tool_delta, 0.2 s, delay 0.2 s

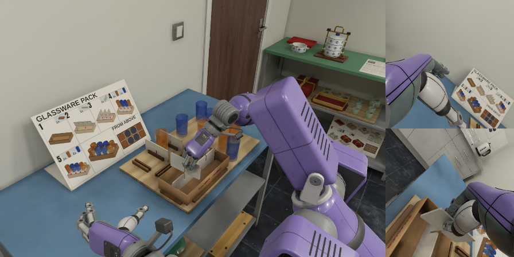R 13 680 771, -30 94 16, -61 -6 -79, 0, tips 15 38 124, 24 52 126, 6 53 125, -11 44 55. L -149 497 416, -7 33 94, 100 5 6, 96, tips 15 12 123, 21 -106 124, 4 -106 125, -13 -107 122. Base. Camera 815, 2 56 83, 100 -3 0

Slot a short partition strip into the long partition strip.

R501502512503500505500t501511496i498493497m499496498r500500500 B500500500
